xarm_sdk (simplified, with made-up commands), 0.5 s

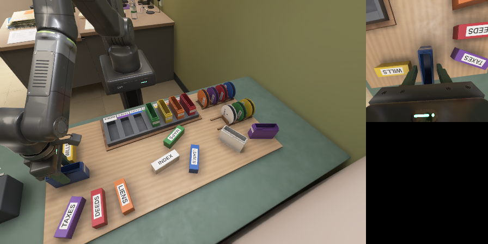R 592 -310 67, 0 0 -100, 100 -6 0, 50. Base. Camera 942 -89 575, -59 31 -75, 42 91 4
arm.set_servo_cartesian([591.6, -310.5, 66.8, -179.8, 0.1, 86.8])
arm.set_gripper_position(386)
base.move(0.0, 0.0, 0.0)

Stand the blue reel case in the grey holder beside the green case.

arm.set_servo_cartesian([591.6, -310.0, 64.0, -180.3, 0.1, 86.8])
arm.set_gripper_position(217)
base.move(0.0, 0.1, 0.0)
